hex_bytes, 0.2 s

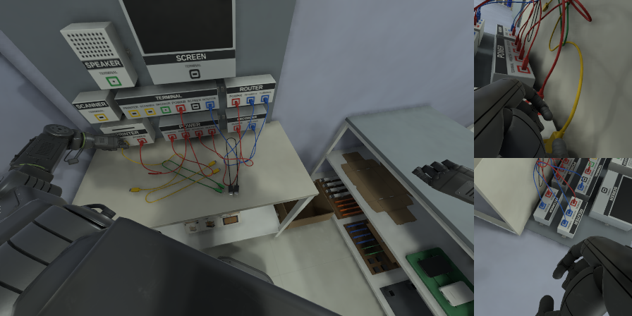R 494 339 220, 39 42 82, -90 0 43, 13, tips 15 22 90, 15 57 91, 6 36 62, -8 34 55, -18 33 50. L -521 537 469, -10 88 47, -98 0 -20, 14, tips 14 -21 90, 14 -58 91, 6 -37 62, -8 -34 55, -18 -32 49. Base. Head 21 52. Camera 1458, 0 79 61, 100 0 0

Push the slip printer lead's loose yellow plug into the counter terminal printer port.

800800800800800800D5F8008008008008008008008008008008008008008008008F57D66CC7D57F17B1D1C800800800800800800800800800800800800800800800800800800800800
